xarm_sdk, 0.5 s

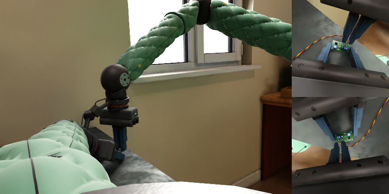R 774 -76 34, 0 -1 -100, 98 -20 0, 7. L 794 -51 15, -16 -82 -55, -98 19 0, 49. Camera 546 520 293, 23 -96 -17, -97 -22 -6
right.set_servo_cartesian([774.2, -76.3, 33.8, 179.7, 0.3, 78.5])
right.set_gripper_position(58)
left.set_servo_cartesian([793.7, -50.6, 15.0, -180.0, -56.3, -101.0])
left.set_gripper_position(377)

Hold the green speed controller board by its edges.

right.set_servo_cartesian([774.4, -77.2, 28.9, 179.7, 0.3, 78.5])
right.set_gripper_position(2)
left.set_servo_cartesian([793.7, -50.7, 14.4, -180.1, -56.2, -101.0])
left.set_gripper_position(301)
